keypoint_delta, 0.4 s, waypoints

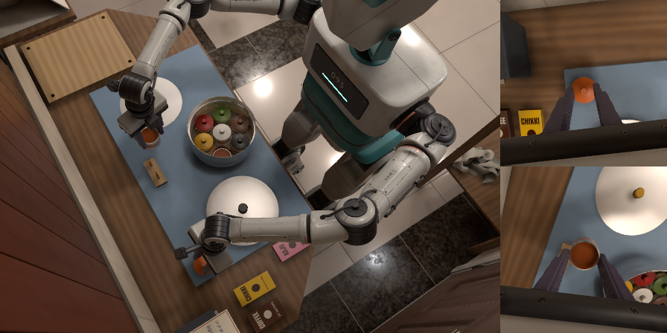R -218 1137 540, -1 100 0, 68 1 73, 55. L -59 1203 194, -17 98 -12, -57 0 82, 36. Base. Camera 1259, 6 93 37, 100 -6 0

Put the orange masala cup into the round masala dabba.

R621465490491500534512499467 L500500500
